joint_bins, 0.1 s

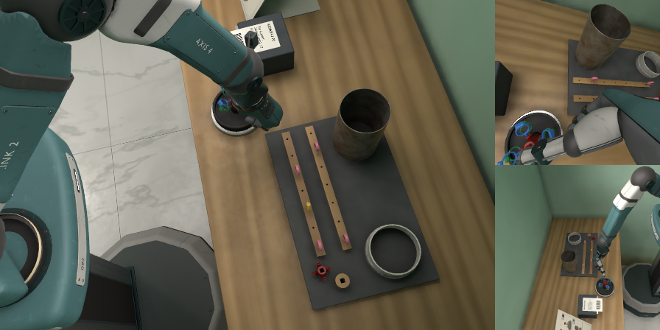R joints -28 46 112 16 69, 452 251 116, -38 43 -82, 66 -49 -57, 52, tips 57 -12 117, 21 55 125, 4 56 125. Torso joints 791. Base. Camera 418 -187 945, 1 36 -93, 97 -22 -8

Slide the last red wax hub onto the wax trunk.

128 130 124 133 142 142 128 128 128 128 128 128 128 128 128 128 128 128 128
